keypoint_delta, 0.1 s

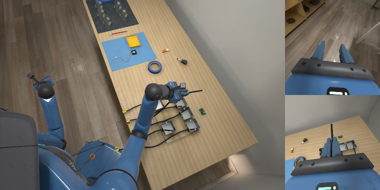R 266 705 340, 82 52 25, 28 2 -96, 7. L -580 886 488, -54 57 62, 76 0 65, 48. Base. Camera 1048, 6 91 41, 100 -6 0

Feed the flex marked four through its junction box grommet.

R443502511502495498500495511 L500500500 B500500500
